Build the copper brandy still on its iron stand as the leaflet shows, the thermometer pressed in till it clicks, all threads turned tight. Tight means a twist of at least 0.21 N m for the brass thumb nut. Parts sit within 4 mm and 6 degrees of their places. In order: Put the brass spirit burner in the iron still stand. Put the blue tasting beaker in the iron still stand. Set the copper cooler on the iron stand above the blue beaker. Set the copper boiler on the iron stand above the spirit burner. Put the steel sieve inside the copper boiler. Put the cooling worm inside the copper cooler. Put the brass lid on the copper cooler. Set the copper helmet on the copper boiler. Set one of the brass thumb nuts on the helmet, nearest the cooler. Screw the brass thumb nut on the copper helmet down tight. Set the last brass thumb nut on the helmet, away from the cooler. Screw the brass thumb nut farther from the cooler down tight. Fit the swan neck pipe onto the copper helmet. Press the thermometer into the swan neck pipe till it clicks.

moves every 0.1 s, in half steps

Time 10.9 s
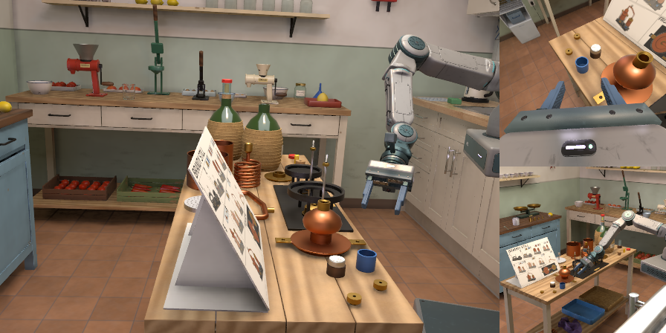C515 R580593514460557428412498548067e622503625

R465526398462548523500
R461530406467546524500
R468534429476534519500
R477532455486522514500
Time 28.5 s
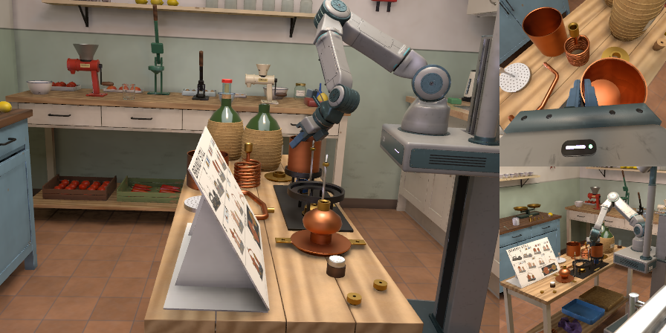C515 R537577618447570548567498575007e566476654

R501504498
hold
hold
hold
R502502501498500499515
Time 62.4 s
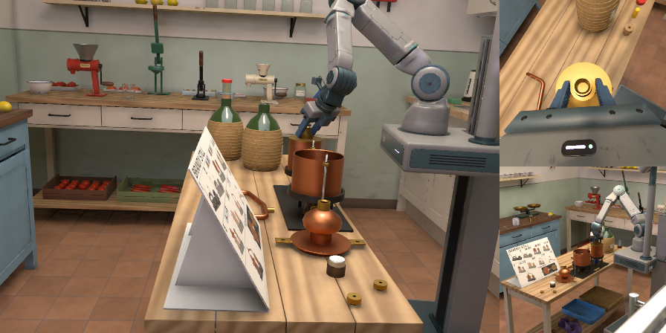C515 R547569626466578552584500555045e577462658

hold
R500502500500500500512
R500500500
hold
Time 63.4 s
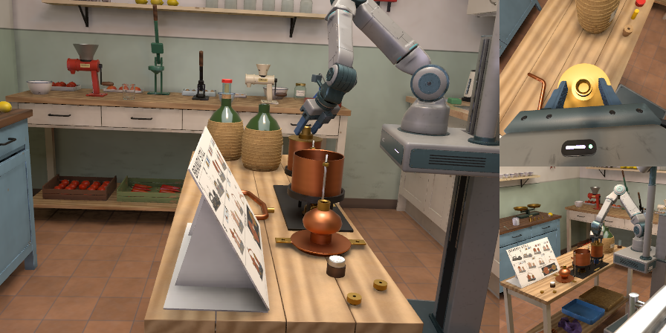C515 R547566626466578552584500555057e579460658

R502432478500492500500e540462502
R502430457502488501500
R500436425502480501500
R502444398503470503500e508484452
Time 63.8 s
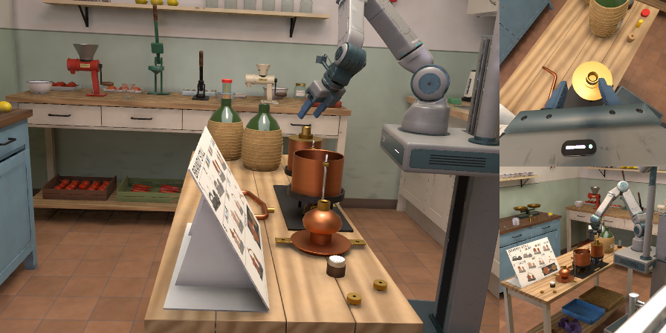C515 R547551614460578548576500565057e586452654

R503458383503466503500e490498443
R504472376503464503497e481508435
R503484370503462503500e473516429
R503492368502462504500e472524425
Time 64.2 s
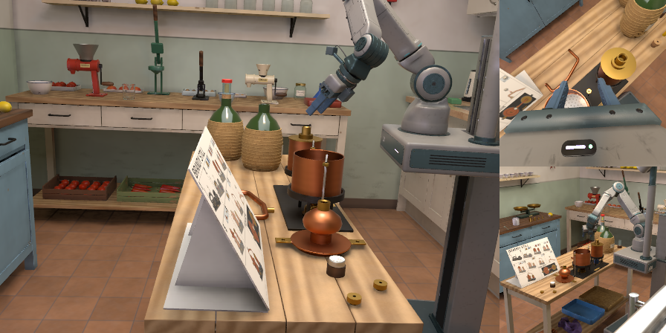C515 R548546586446576537556499583054e583453641

R503502370502464504500e471530422
R503512370502464504500e474536419
R505520369502462504500e475540417
R505528372501462506500e477546418
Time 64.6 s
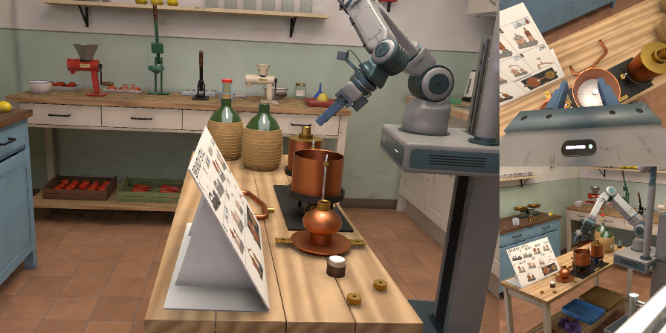C515 R549549558436573522531499595054e577461623

R505540375499464504500e480552421
R504550379499464504500e483556421
R505564387499466504500e484562422
R506576399499470504500e486568426
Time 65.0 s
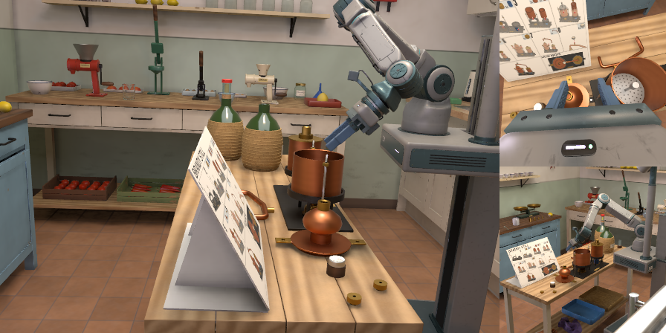C515 R550561532430571505506499600054e573473605

R504590420500476503500e488572436
R502596442499482502500e489572447
R501584467499490502500e489562463
R500562487
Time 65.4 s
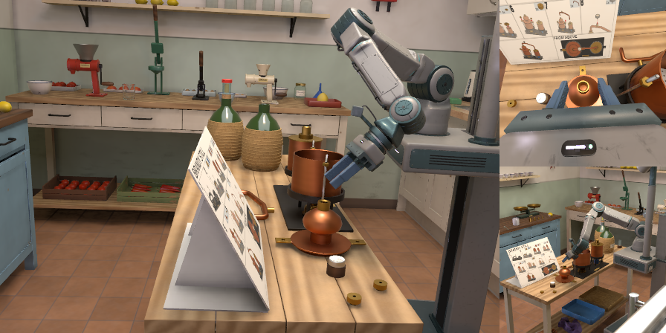C515 R550579521429570498495498600054e571488593

R498534499498498499500
hold
hold
hold
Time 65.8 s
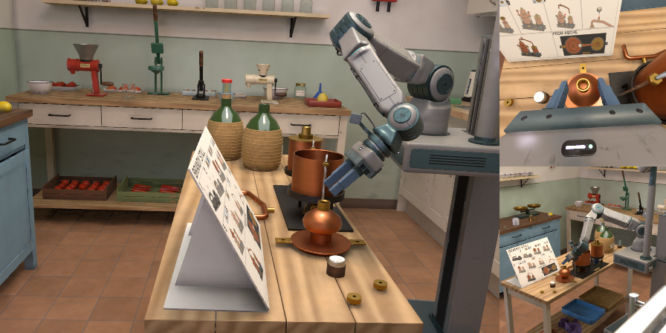C515 R550582521429571497494499600054e570491592

R493522499
R483544499499500502500
R480550499
R484542500
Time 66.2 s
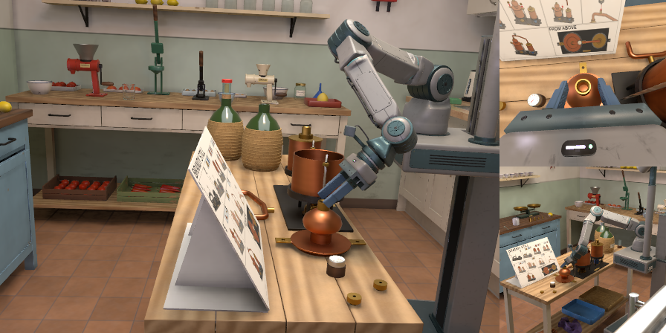C515 R547590520429570497494499600054e569496590

R494524501
R498508499
R500500500
R499500502500500500460
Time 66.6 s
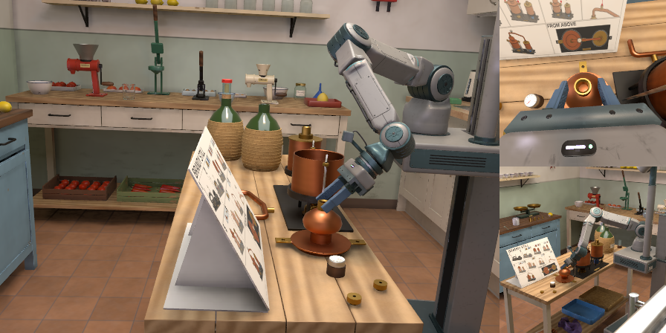C515 R546592520429570496494499600054e569498590

R499500502500500500460
R500500500500500500460
R502500501500500500471
hold
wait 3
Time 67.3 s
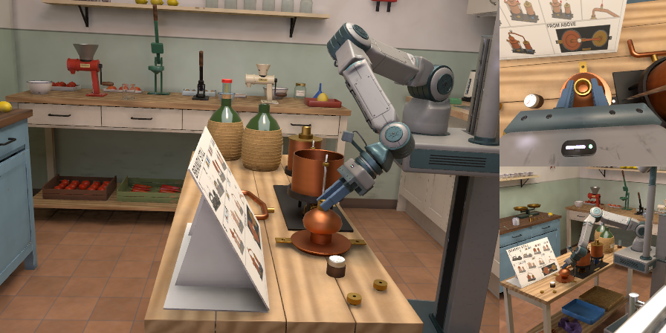C515 R546592520429570496494499600030e568498590

R500472500
R500440500
R498400499
R499376502e513426534
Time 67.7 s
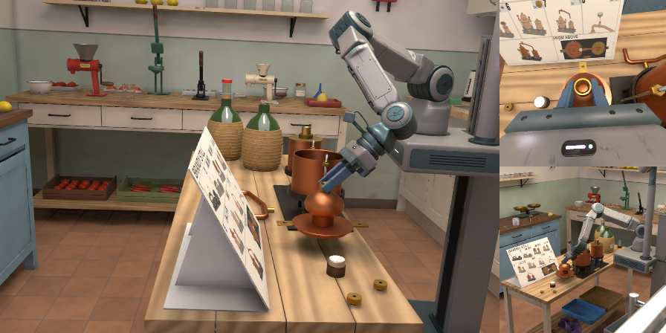C515 R546577520429570496494499600030e570490593

R497364503500498500500
R493366505499496502500
R485368509499492502500
R477372515500486503500e519430565
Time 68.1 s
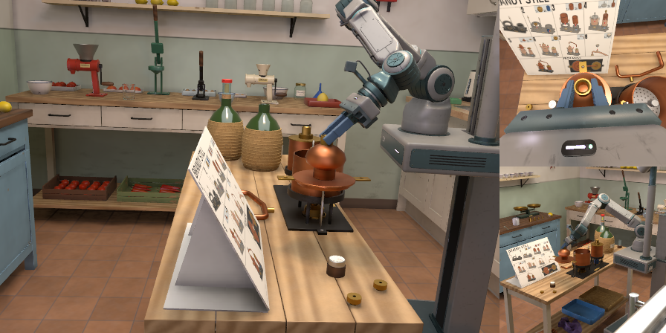C515 R544549522430571493489499599030e574473603

R465382523500476503500
R455398533499466502500
R447422545499454502500
R449446556500446500500e500476635
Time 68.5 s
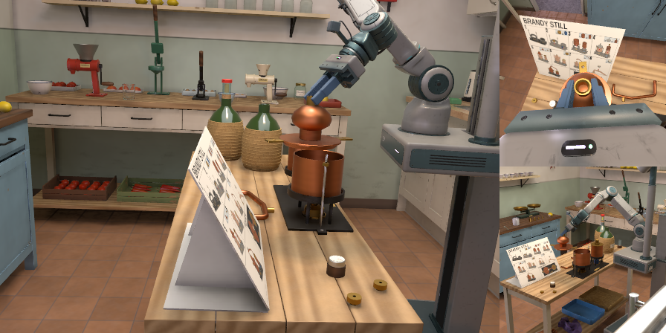C515 R534530530434570473461499592030e577460625

R458468564500438500500e494498643
R469486565500436500500e493516640
R486498564499438502500
R501506558499444502500
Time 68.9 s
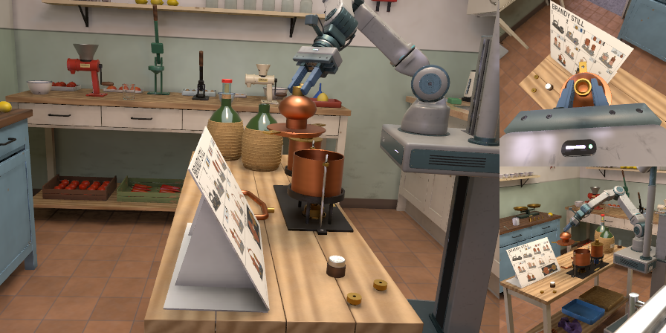C515 R529528543454571447424499565030e576463655

R515510554500448500500
R525514552500452500500
R533518551500452500500
R546522554500450500500e480606590
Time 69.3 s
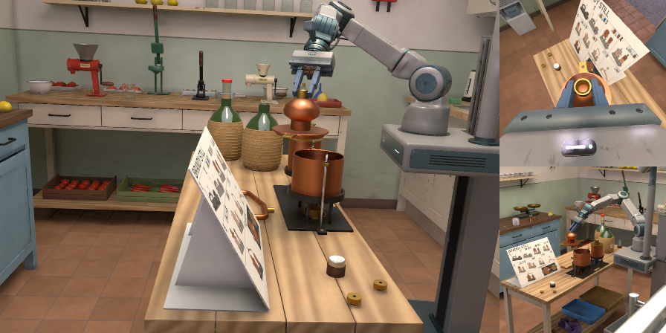C515 R535531555476571434406499534030e573476675

R562530559500446500500
R573536563499444502500
R564536551500454500500
R550534534500468500500
